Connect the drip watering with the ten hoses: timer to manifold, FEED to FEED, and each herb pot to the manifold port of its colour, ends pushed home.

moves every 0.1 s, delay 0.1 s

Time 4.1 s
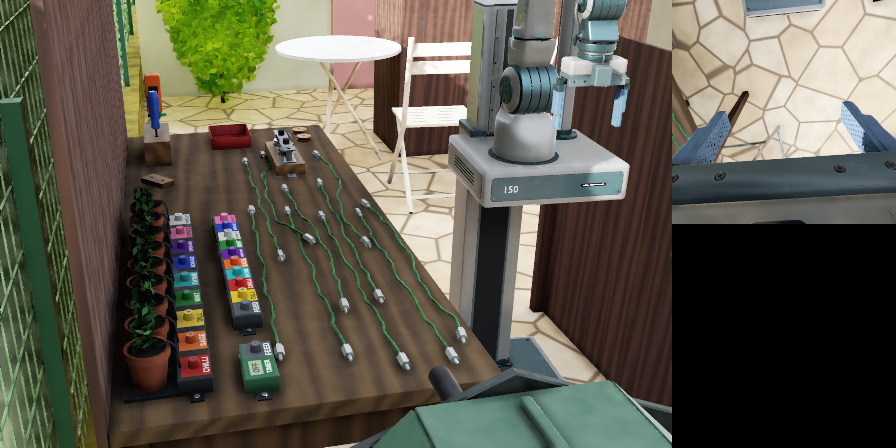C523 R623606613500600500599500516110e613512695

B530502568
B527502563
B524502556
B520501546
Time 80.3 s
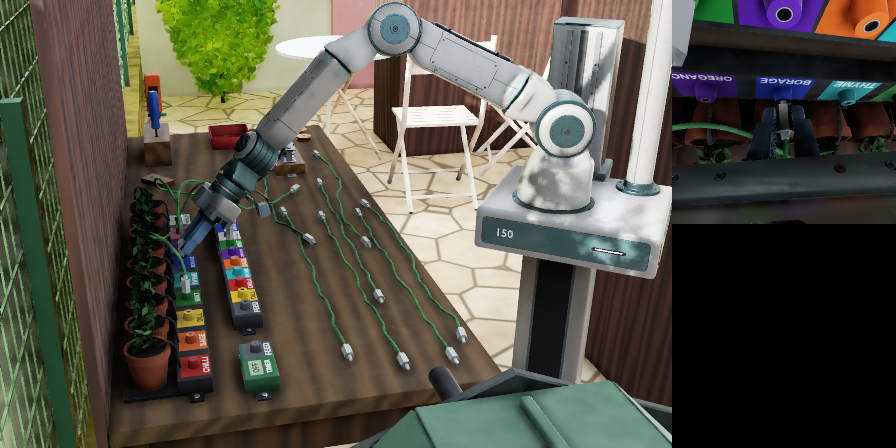C523 R425661598438572469545501411015e527563630

R500519500
R500521500
R500523500
R500525500
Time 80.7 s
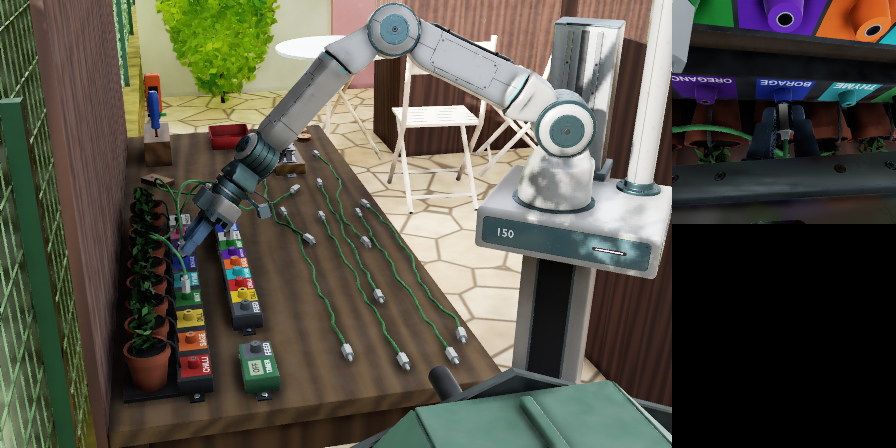C523 R425662598438572469545501411015e526564632

R500525500
R500527500
R498504499500500498500
R499504500501500497500
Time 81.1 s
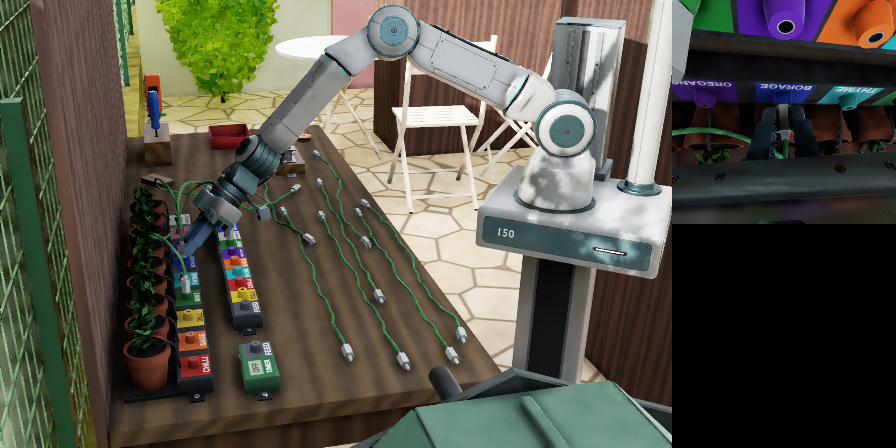C523 R425662598437571469546501411015e526565634

hold
hold
hold
hold
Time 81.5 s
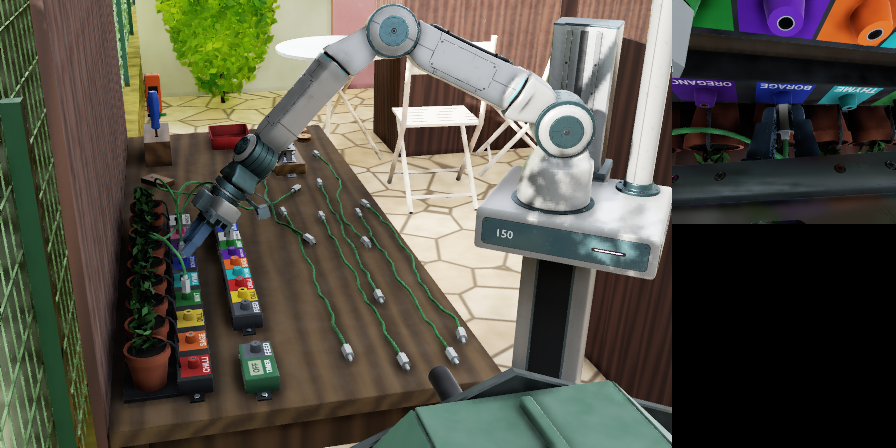C523 R425662598439573469546501411015e527564630

R501502500501500499500
R501500500
hold
hold
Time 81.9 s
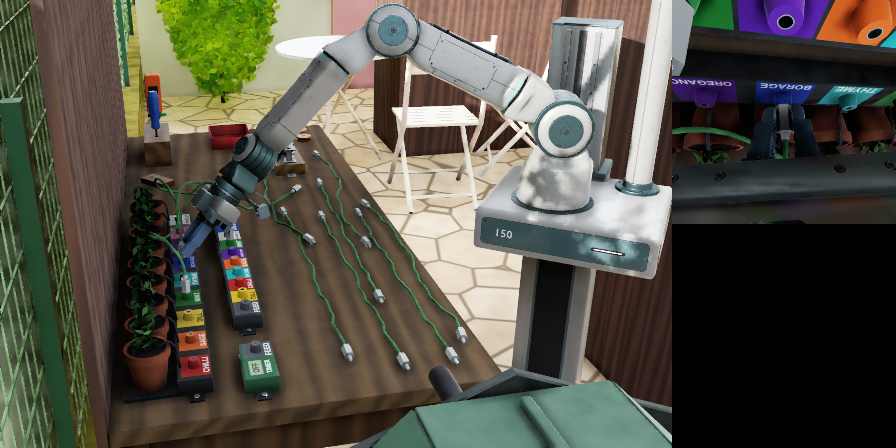C523 R425662598439573469546501411015e527563629

hold
hold
hold
hold
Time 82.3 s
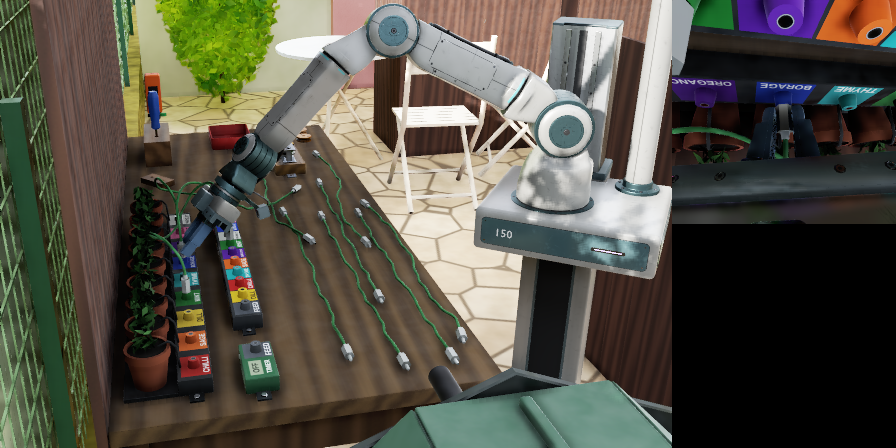C523 R425662598439573470546501411015e527563629

hold
hold
hold
hold
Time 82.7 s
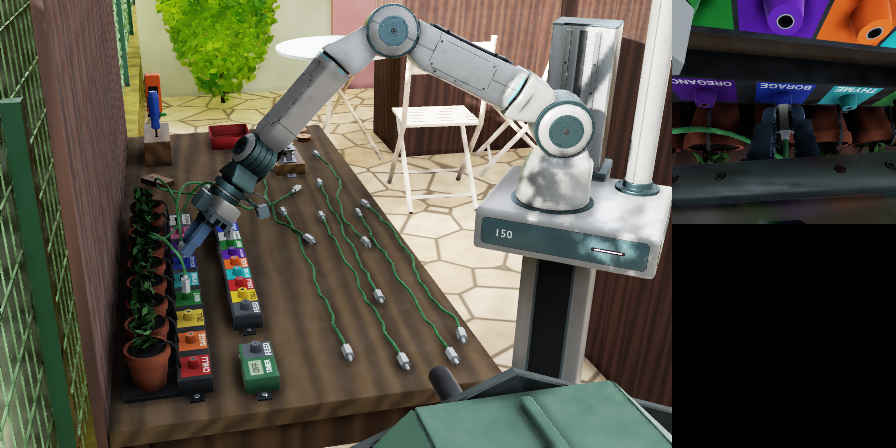C523 R425662598439573470546501411015e527563629

R501499500500500499514
hold
R500499500
hold
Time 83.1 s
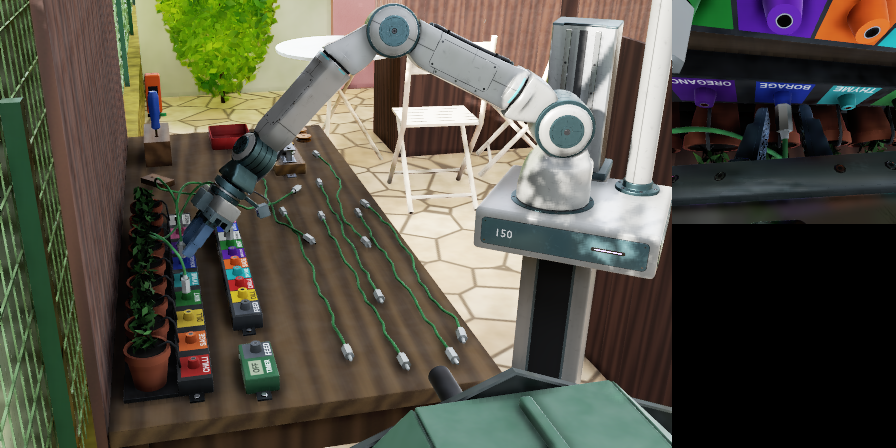C523 R425662598440574470546501411029e527563628

R503497502
R510489505
R517478509
R524469514
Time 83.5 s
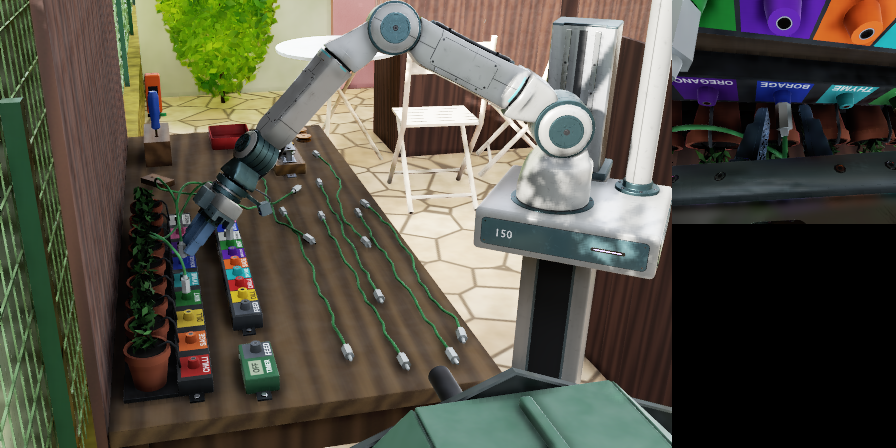C523 R427660598440574470546501411029e528560629

R530464515502498497500
R535462517505495492500e531458474
R536463519508492487500e530464466
R536469529510490483500e524475472
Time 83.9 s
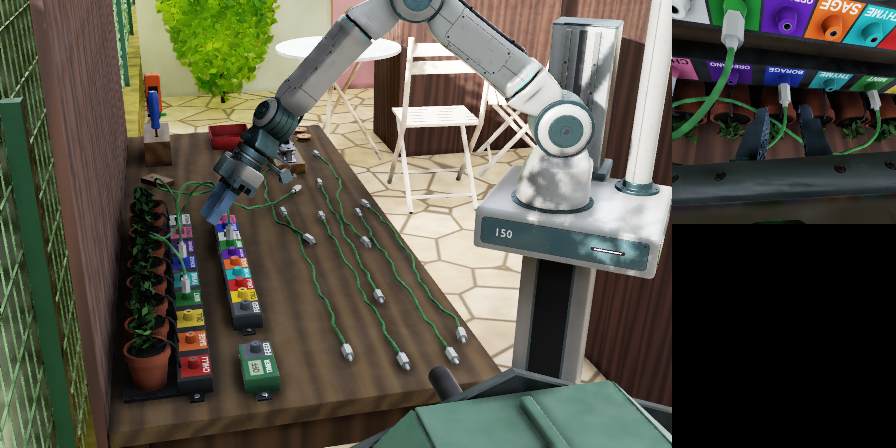C523 R439646605444577470549501413029e539544628

R534478540513489481500
R529491549514488481500
R523501555515488481500
R518508560516488482500
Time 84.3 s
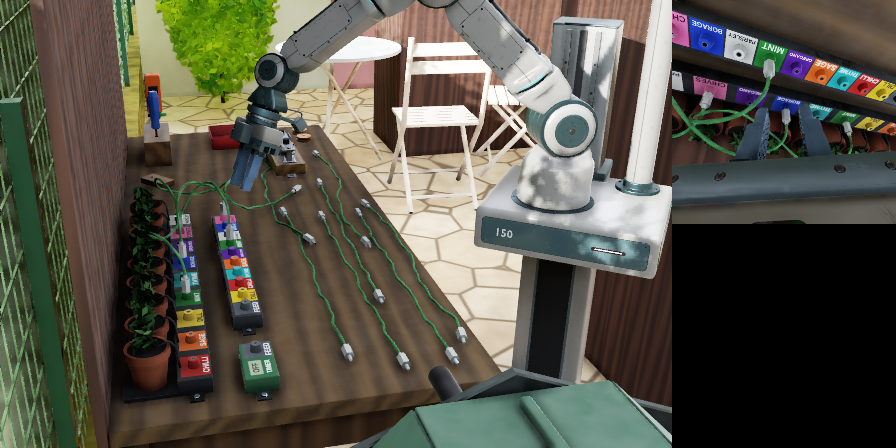C523 R454636620470593478562501422029e546537620

R516512560517488483500
R515514559517488484500
R513514559518489485500
R512515559519489486500
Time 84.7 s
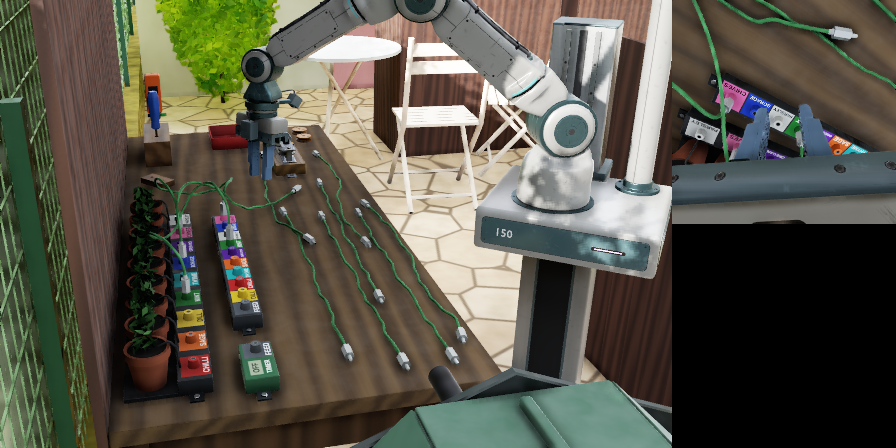C523 R461640645497600497575501434029e539544622

R511516558519488487500
R511517558520488487500
R510518558520488488500
R509519554520488489500e483529492
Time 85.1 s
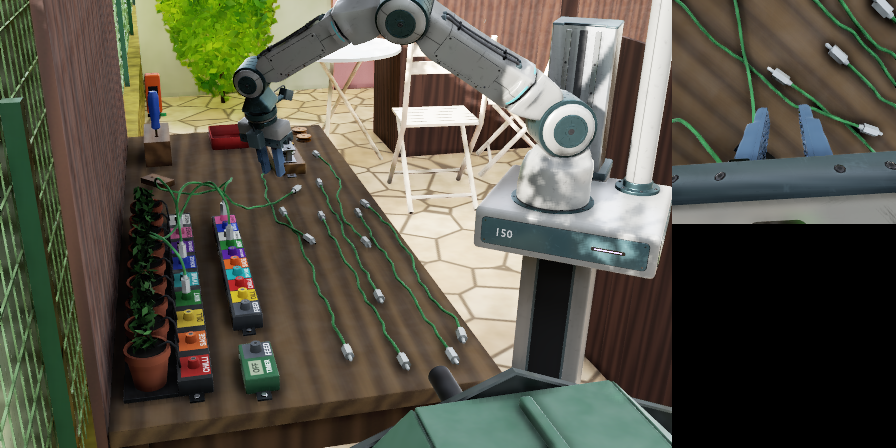C523 R467647670515596525585501448029e532555623

R507519550521488491500
R505518543521488492500
R505517535519490493500
R504516525515492495500
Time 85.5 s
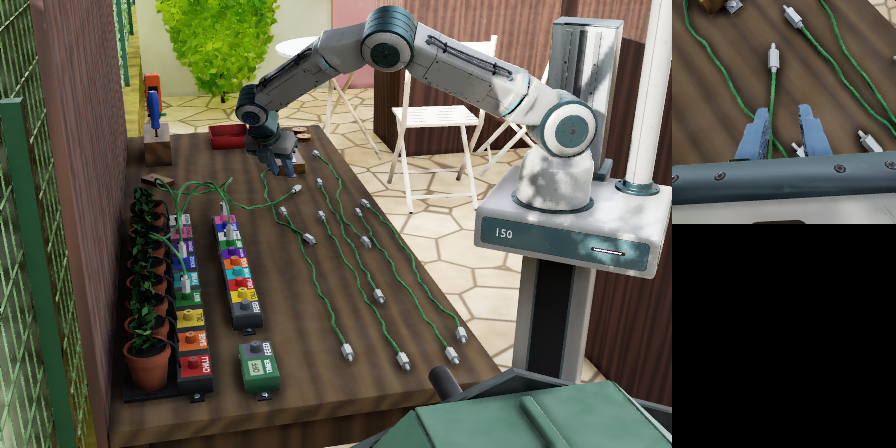C523 R470655691522581555593500463029e525567620

R503513516509495498500
R501506507504498500500
hold
hold
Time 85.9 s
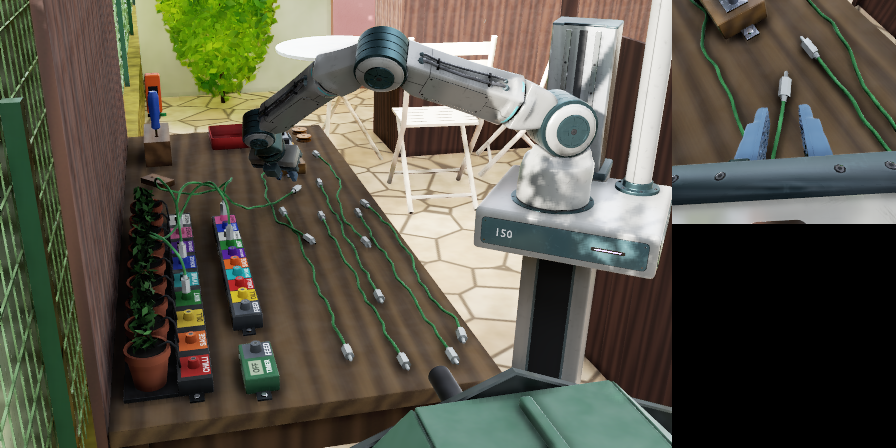C523 R472660699521571568596500470029e522574616

hold
R504505510500503500500
R508510521500506500500
R510516527500509499500
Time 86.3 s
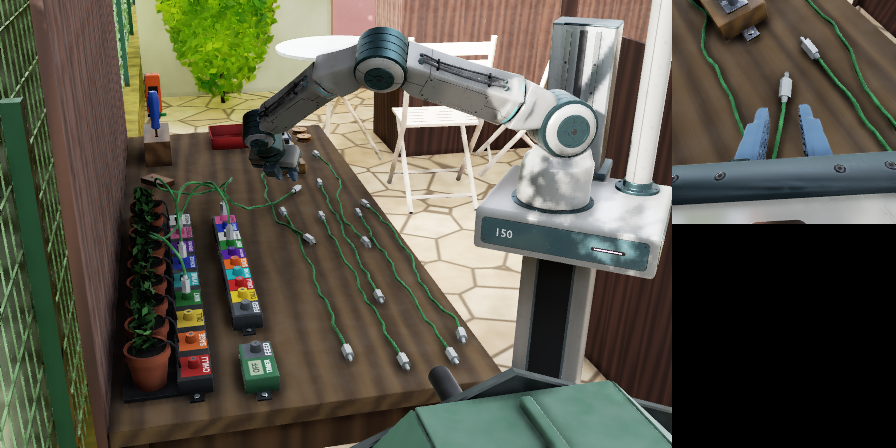C523 R472661700522571568595501469029e522575617

R509518525500510500500
R507519519500507500500
R505518513500503500500
R503515507
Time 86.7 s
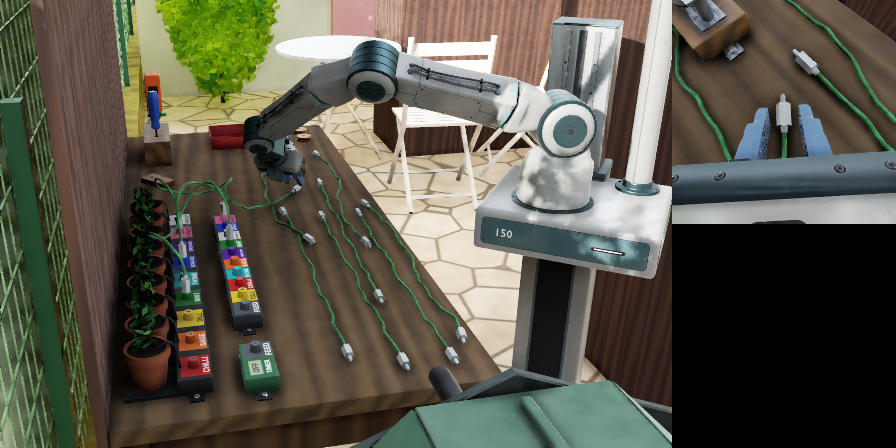C523 R476668711530570564591500458029e519583627

R501511503
R500505501
R500502500
R500501500500500500471
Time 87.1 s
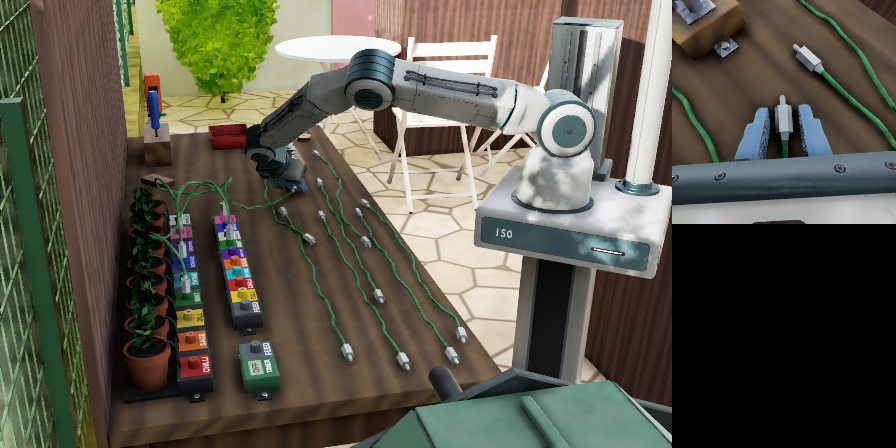C523 R477673713531570564590500457029e518586628

hold
hold
hold
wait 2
R501489499499501501500
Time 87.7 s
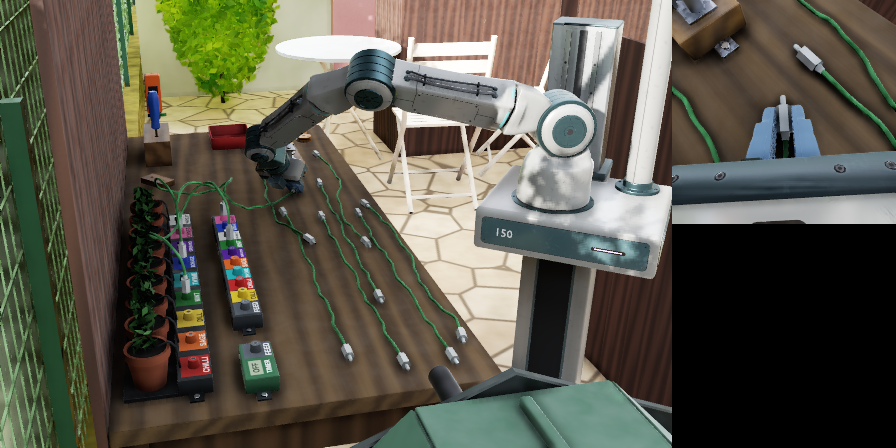C523 R477673713530570564590500457015e518586628

R500476497498502502500
R499464493493505504500
R499460487487509507500
R498459480482512510500
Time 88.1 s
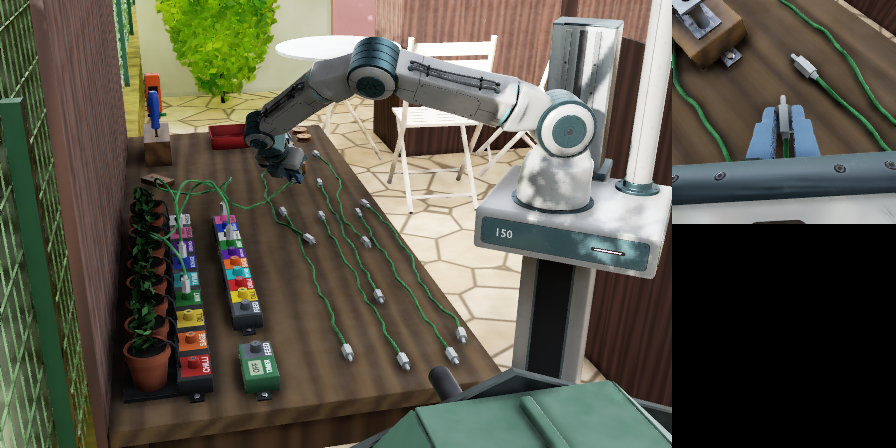C523 R476664711530574560589501454015e520578629

R497462472481513512500
R494469463481513513500
R493475456481513514500
R492482453482513515500
